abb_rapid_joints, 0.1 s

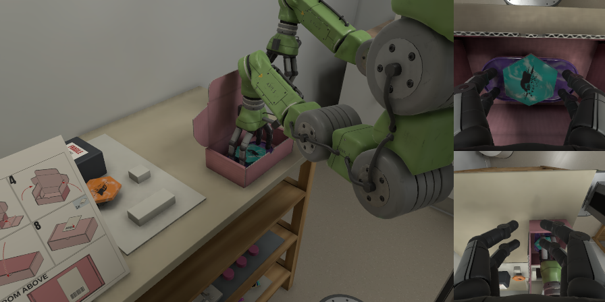R joints 7 8 79 28 80 -153 -117, 567 -201 161, 1 24 -97, -100 0 -1, 34, tips 18 -25 146, 18 25 146, -18 25 147, -18 -25 146. L joints -26 -4 75 28 43 -123 -21, 499 -8 28, 0 0 -100, 0 100 0, 104, tips 18 60 147, 18 -59 147, -18 -59 147, -18 60 147. Torso joints 690. Base. Camera -2 667 603, 54 -62 -57, -75 -67 1
T_ROB_R: MoveAbsJ [7.4,7.8,78.6,27.8,79.6,-153.0,-116.8], vmax, fine, tool0;
T_ROB_R: g_MoveTo 33.6;
T_ROB_R: Set_thumb [18.3,-24.6,146.1];
T_ROB_R: Set_index [18.4,25.0,146.2];
T_ROB_R: Set_middle [-18.4,24.6,146.6];
T_ROB_R: Set_ring [-18.4,-25.0,146.4];
T_ROB_L: MoveAbsJ [-26.1,-4.4,75.3,28.2,42.7,-122.9,-21.0], vmax, fine, tool0;
T_ROB_L: g_MoveTo 103.7;
T_ROB_L: Set_thumb [18.2,60.3,146.9];
T_ROB_L: Set_index [18.4,-59.4,147.0];
T_ROB_L: Set_middle [-18.4,-59.5,147.0];
T_ROB_L: Set_ring [-18.4,59.8,146.9];
Set_torso [689.9];
Set_base [0.0,0.0,0.0];

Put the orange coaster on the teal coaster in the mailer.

T_ROB_R: MoveAbsJ [7.4,7.7,78.7,27.8,79.7,-153.0,-116.8], vmax, fine, tool0;
T_ROB_R: g_MoveTo 34.2;
T_ROB_R: Set_thumb [18.3,-23.9,146.1];
T_ROB_R: Set_index [18.4,25.4,146.3];
T_ROB_R: Set_middle [-18.4,24.9,146.5];
T_ROB_R: Set_ring [-18.4,-24.7,146.1];
T_ROB_L: MoveAbsJ [-24.9,-5.5,83.6,26.0,47.5,-130.6,-17.3], vmax, fine, tool0;
T_ROB_L: g_MoveTo 104.1;
T_ROB_L: Set_thumb [18.2,60.1,146.8];
T_ROB_L: Set_index [18.4,-59.1,146.9];
T_ROB_L: Set_middle [-18.4,-59.1,146.9];
T_ROB_L: Set_ring [-18.4,60.7,146.8];
Set_base [0.1,-0.1,0.0];
